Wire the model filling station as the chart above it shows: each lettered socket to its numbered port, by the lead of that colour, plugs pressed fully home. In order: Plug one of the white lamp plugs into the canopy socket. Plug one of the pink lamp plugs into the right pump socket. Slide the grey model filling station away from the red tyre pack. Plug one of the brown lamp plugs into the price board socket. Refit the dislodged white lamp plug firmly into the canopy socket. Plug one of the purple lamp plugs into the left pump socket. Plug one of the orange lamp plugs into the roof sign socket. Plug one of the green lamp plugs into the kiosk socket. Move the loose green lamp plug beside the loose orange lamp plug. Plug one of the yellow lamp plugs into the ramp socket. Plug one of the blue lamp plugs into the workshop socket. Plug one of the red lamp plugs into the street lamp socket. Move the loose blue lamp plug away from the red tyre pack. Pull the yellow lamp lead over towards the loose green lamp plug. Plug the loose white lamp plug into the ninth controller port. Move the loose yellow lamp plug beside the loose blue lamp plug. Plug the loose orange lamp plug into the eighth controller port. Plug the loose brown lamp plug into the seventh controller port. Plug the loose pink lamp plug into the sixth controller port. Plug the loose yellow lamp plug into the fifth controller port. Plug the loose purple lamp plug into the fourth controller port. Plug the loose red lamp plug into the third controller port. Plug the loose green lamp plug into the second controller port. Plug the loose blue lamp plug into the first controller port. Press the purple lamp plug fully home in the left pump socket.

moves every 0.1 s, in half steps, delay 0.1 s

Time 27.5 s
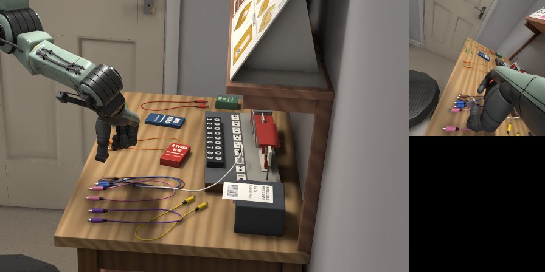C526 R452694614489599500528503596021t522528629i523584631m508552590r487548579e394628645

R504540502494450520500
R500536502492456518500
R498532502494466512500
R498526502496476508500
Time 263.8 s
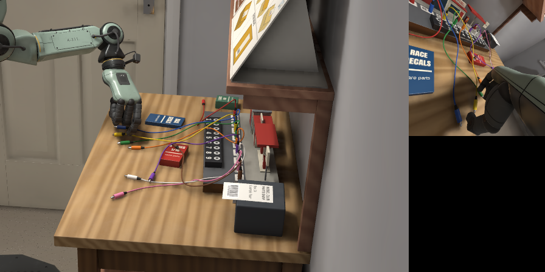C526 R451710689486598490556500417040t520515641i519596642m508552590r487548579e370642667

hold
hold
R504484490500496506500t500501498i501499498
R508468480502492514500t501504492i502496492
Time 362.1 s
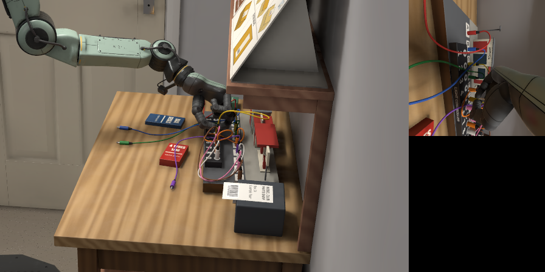C526 R519698668523564427595500531000t522542629i525566631m508553581r487549572e397638675

hold
hold
hold
hold
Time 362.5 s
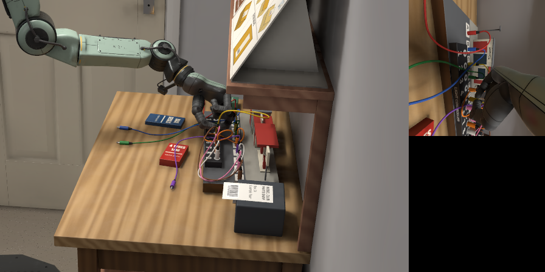C526 R519698668523564427595500531000t522542629i525566631m508552582r487550573e397638675

hold
R498502500t501506497i501493496
Rt502510495i502490494m500501498r500501498
R498504502t502511495i502489494m500500497r500501497
R498506500m500500496r500501497
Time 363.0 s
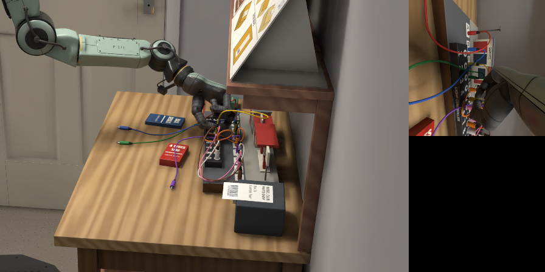C526 R519698668524564427595500531000t522542629i525566631m508553581r486550571e396638675

Rt502512494i502488493m500501497r500501497
R498506498t502514493i503486491
R498508500t503516492i504484490m500501498
Rt503518490i504482488
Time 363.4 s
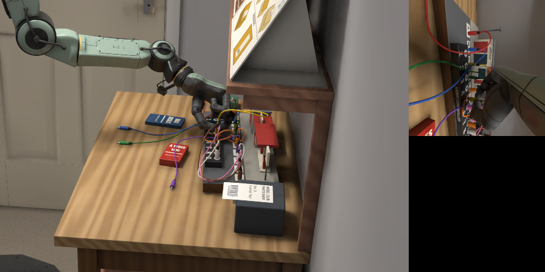C526 R518699668524564427595500531000t522542629i525566631m508554577r486551568e396638675

Rt503520489i504480487
Rt504521488i505480486
hold
hold
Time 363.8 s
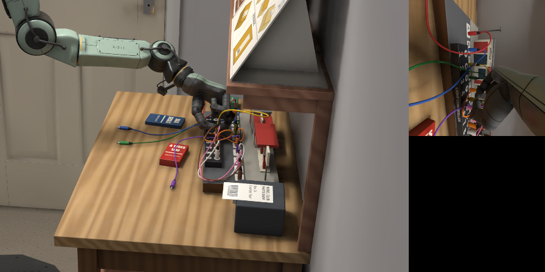C526 R518699668524564427595500531000t522542629i525566631m508554576r486551568e397638675

R496508498
hold
R496510498
R494514496
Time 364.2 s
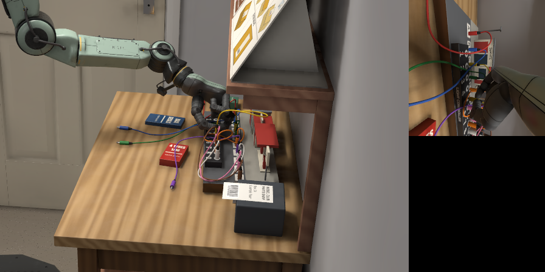C526 R518699668524564427595500531000t522542629i525566631m508554576r486551568e396638675

R494518496
R494520496
R494520498
R494520498
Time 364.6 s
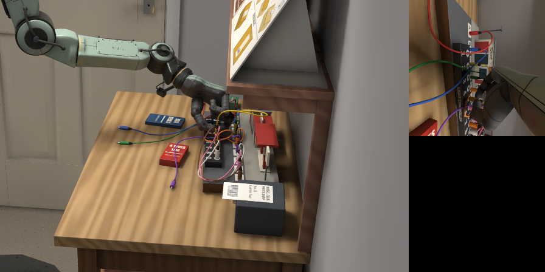C526 R518700668524564427595499531000t522543629i525566631m508554576r486551568e396638675

hold
hold
hold
hold
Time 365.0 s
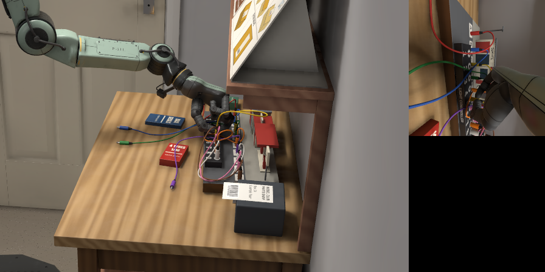C526 R518700668524564427595500531000t521543629i525566631m508554576r486551568e397638676

hold
R496506498t503514493i503486491
R500502500500500500500t501503498i501496498
R500500500t500499500i500501500
hold
R498494504t500498500i500501500
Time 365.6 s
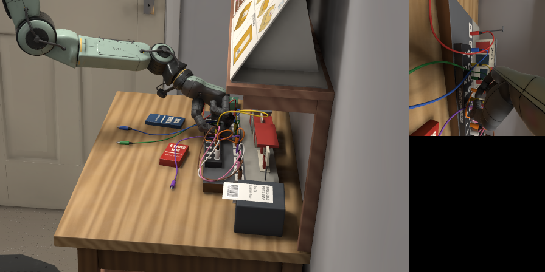C526 R518700668524564427595499531000t522543629i525566632m508554576r486551568e396638675

R498488508t500498500i500501500
R496480514t500496500i499504500m500500501r500499501
R492474520t500493500i498509499m500499506r500498506
R491466528t501491500i499511499m500499507r500499506
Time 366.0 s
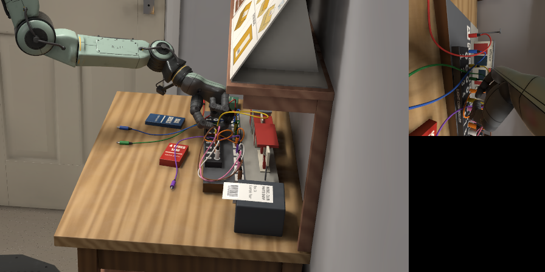C526 R518698670524564427595499531002t522540629i524569632m508554576r486551568e396639676

R491460532t501490500i499511499m500500507r500499507
R489454534t500491502i499509500m499500507r500499506
R489450534502504500500t500495500m499500506r500499505
R488452516512514498500t500499500m500499505
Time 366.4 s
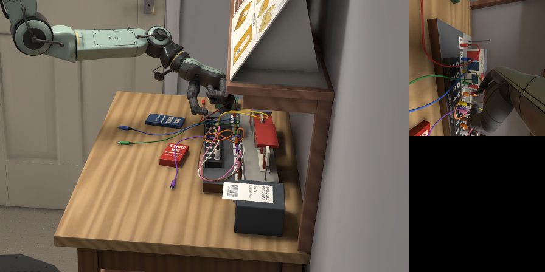C526 R515689677524564427595499531020t522529629i523582631m508553585r487549577e393639677

R488456492524526498500
R486466476534542495500m500500501
R487474468540552493500
R487482464540556491500
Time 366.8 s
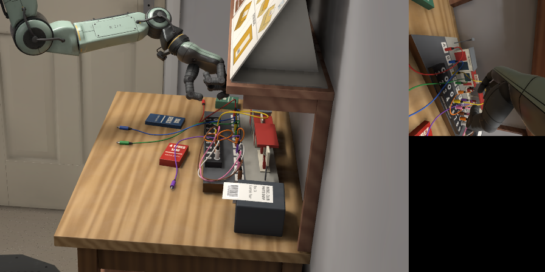C526 R512680677513575435599493512021t522528629i523585631m508552590r487549579e394639677

R487488462540558489500
R485494462538560489500
R485498460534562489500
R485502460530564487500
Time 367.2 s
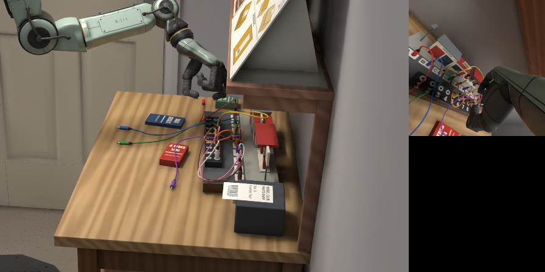C526 R507678670495593464591489460022t522528629i523585631m508552589r487549579e399638676

R483506460528564485500
R481508460526564486500
R481510460524564486500
R481512460522566488500
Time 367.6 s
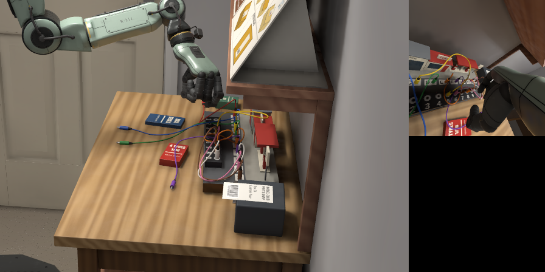C526 R504679663493599486564493424022t522528629i523585631m508552589r487549579e401637675

R481514460518566488500
R481516460514566486500
R481518460512568486500
R479520462510568488500
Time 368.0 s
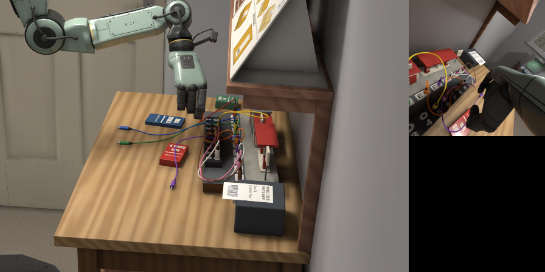C526 R500683655502600502518502402022t522528629i523585631m508552589r487549579e404636672

R479520462508568488500
R481524462506570488500
R481526464502570490500
R481528464498568492500
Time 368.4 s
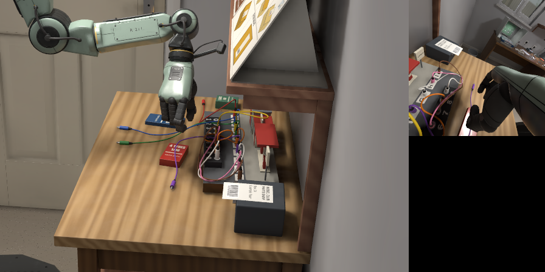C526 R496688646515599505466510407022t522528629i523585631m508552589r487549579e408635670

R481530464496568492500
R483534466494570492500
R483538466492568494500
R485538468492562496500
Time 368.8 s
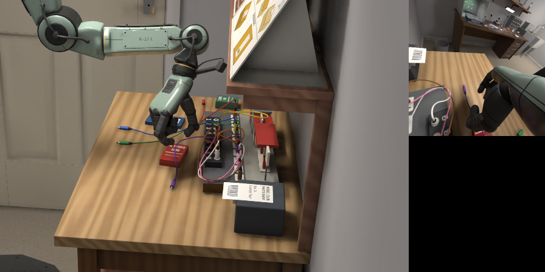C526 R492696637521597490419512442022t522528629i523585631m508552589r487549579e418631667

R489538470490554498500
R492536476492538500500
R494532482496524500500
R496522488498512500500
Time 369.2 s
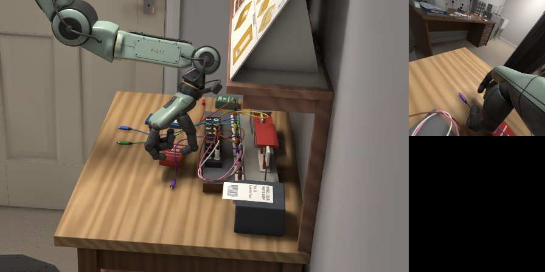C526 R490703631517596477405510471022t522528629i523585631m508552589r487549579e425626664

R498510494
hold
hold
R502514490494490498500t500502500i500498500
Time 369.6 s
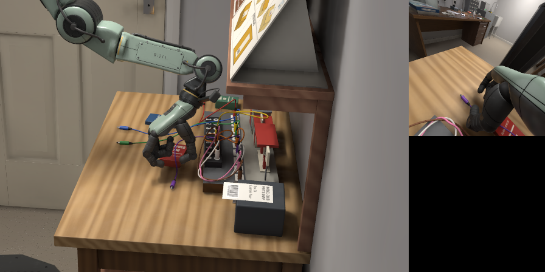C526 R489706629516596476403510476022t522528629i523585631m508552589r487549579e427625663

R504528480488482496500t500505500i501495500
R504534476486480494500i501495500
R504532478488480494500i501495500
R502532486492486496500t500502500i500495500
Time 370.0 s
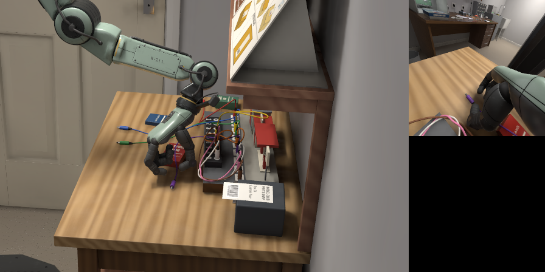C526 R490712624522593470407510464015t522532629i523580631m508552589r487549579e425626664

R502530494i500495500
R502518500t500502500i500495500
Rt500503500i501495500
Rt500504500i501495500
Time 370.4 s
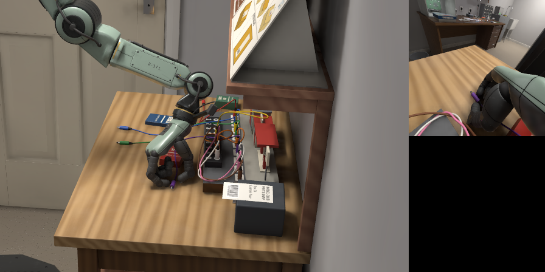C526 R490717623524592469409510460010t522534629i524575631m508552589r487549579e427625664

Rt500504500i501495500
Rt500504500i500495500
Ri500495500
Rt500503500i501495500
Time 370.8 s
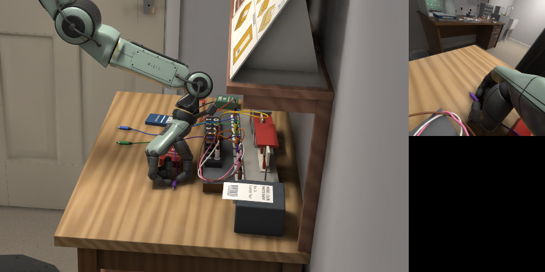C526 R490717623524592469409510460002t522539629i525568631m508552589r487549579e426626664

Rt500504500i501495500
Rt500501499i500499499
Rt500503498i500498498m500500498r500500499
Ri500497497m500500496r500500496
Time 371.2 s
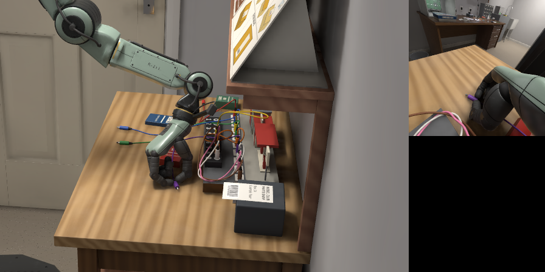C526 R490717623524592469409510460000t522540629i525565631m508552589r487549579e426626664

Rt501504498i501496498
Rm500500496r500500496
Rm500500496r500500497
Rm500500496r500500497
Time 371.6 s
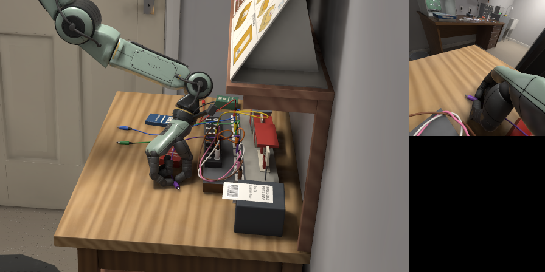C526 R490717623524592469409510460000t522541628i525565631m508553584r487549575e426626664

Rt500505499i500495498m500500496r500501497
R500496498t501507497i501493496m500500496r500501497
R500490500r500501497
R498480500502492502500t502508497i502492496m500501497r500501497
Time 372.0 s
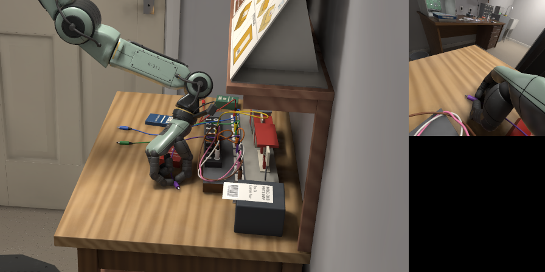C526 R490716623524592469409510460000t522541629i525565631m508553579r487550571e426626664

R496470502506480504500t501508497
R494464504510468506500m500501498r500501498
R494464506512458510500
R494466508514450514500
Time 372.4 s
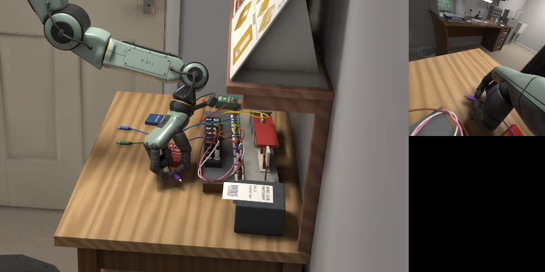C526 R490711624525594477415510448000t522542629i526565631m508554577r486551568e417631664

R494466510514444516500
R494464514514440518500
R494462518512436520500
R492458526508436522500
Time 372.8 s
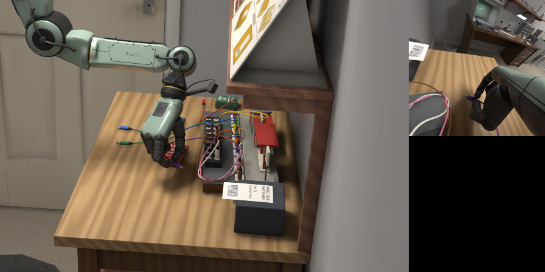C526 R488703627519598498443509419000t522542629i526565632m508554576r486551567e407635665

R493450538506436526500
R495442556503434528500
R499436578499434528500
R508438594496434526500
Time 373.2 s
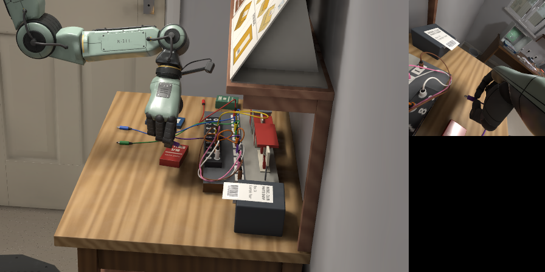C526 R486692636498600507487507401000t522542629i526565632m508554576r486551567e401637667

R520452600494434526500
R536466599490434526500
R556478595486434526500
R566490583484436524500
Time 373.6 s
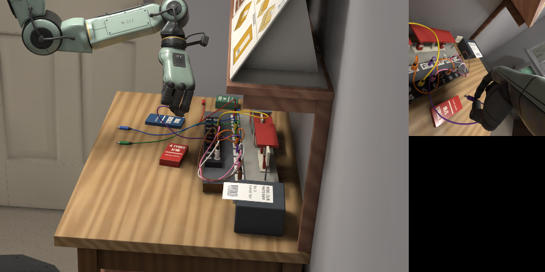C526 R489681657477597494537503407000t522542629i526565632m508554576r486551567e403636674

R565498565482436520500
R559502547480434516500
R551504533478434514500t502508497i500491495r500501500
R542504523478434510500
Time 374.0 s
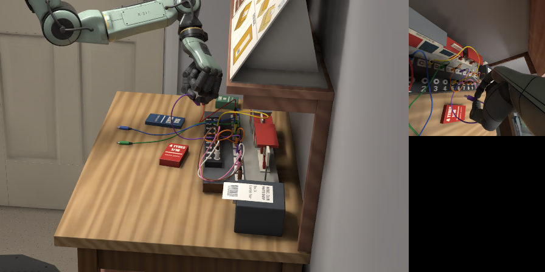C526 R504679672471588462581501441000t522542629i526565632m508554576r486551567e412632682

R536506517476434508500
R532510513474434504500
R530516509474434500500
R524524506476436498500
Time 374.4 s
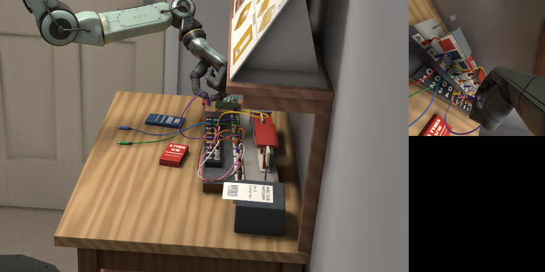C526 R512680674487578438598501481000t522541629i525564632m508554576r486552567e408634682

R522532500480442496500
R518540492484454494500
R512548488490470496500
R508542490496482496500
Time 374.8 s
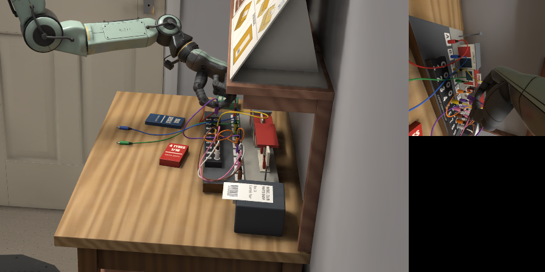C526 R518686674517566427597500523000t523541629i525564632m508554576r486552567e399637678

R504524494
R500510496
hold
hold
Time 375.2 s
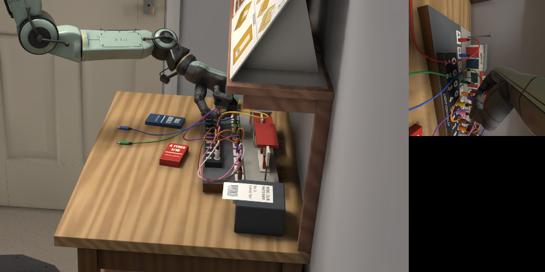C526 R520692673524564427595500531000t523541629i525564632m508554576r486552567e397638677

hold
R498516500
R496530500t502507497i502493495
R496528500
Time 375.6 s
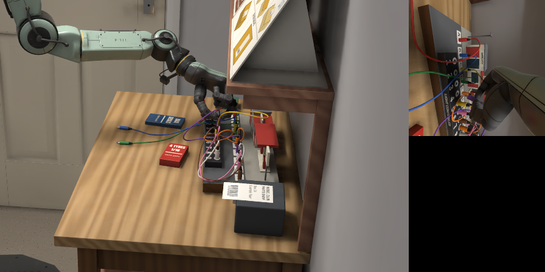C526 R520693673524564427595499531000t523541629i525564632m508554576r486552567e397638677

R498518500
R500510502t501506497
hold
R498504504t500507497i501493497
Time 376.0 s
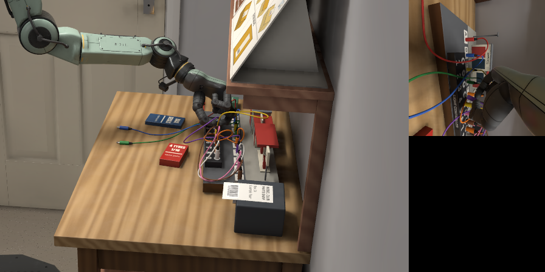C526 R519697673524564427595499531000t523541629i526564631m508554576r486552567e398638677

hold
R498502506
R498500508i500493496
R496500510
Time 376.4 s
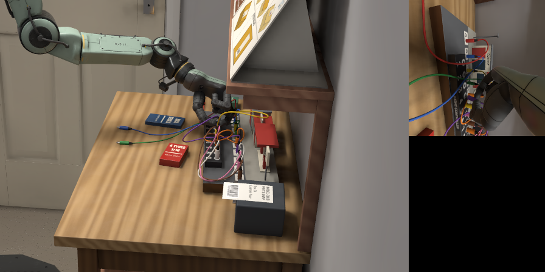C526 R519697674524564427595499531000t522542629i526565632m508554576r486552567e398638677

R496500512
R498500508
hold
hold
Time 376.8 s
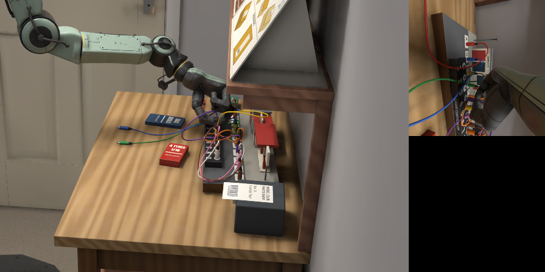C526 R519697676524564427595499531000t522542629i525565632m508554576r486552567e398638678

hold
hold
R500502502t501509496i502491494r500499501
Rt502515492i503485490m500500502r500499502
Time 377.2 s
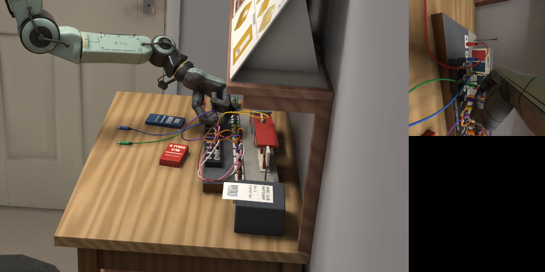C526 R519697676524564427595499531000t522542629i525565632m508554576r486552567e398638678

R500504502t504522488i505479485m500500501
R498506500t504523487i505478484r499500500
Rm500500499r500501499
R498506498
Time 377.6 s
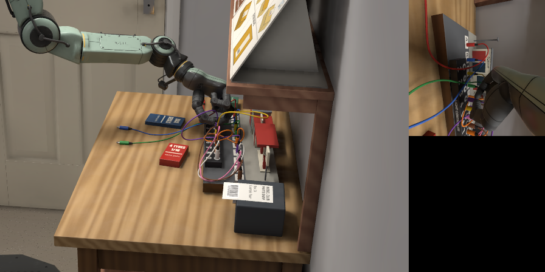C526 R519698676524564427595499531000t522542629i525565632m508554577r486551569e398638678

R498508498m500500499
hold
hold
hold
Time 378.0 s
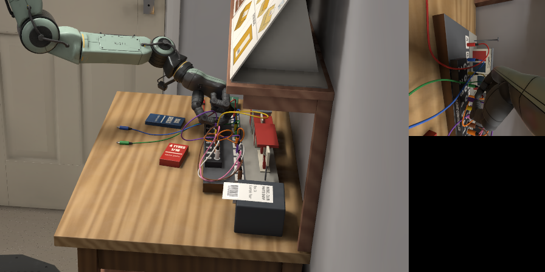C526 R518698676524564427595499531000t522542629i525565632m508554576r486552568e398638678

R498508498
hold
R498512498
R498514498
R496518498
R496520496
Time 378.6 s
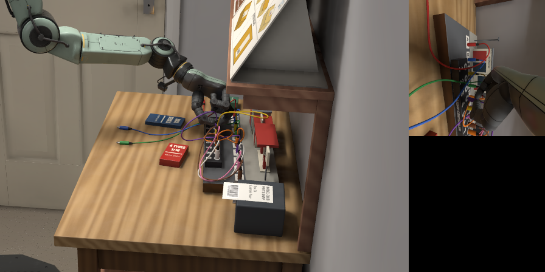C526 R518698676524564427595499531000t522542629i525565632m508554576r486552568e398638678

R496520496
R496516496
hold
hold
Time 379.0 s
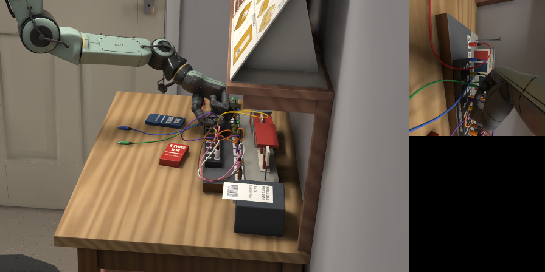C526 R518699676525564427595498531000t521542629i525565632m508554576r486552568e398638678

R498508498t502512494i503488493
R500500498500500500500t500499500i500499500
R500500498i499500500
R500500500i496501500
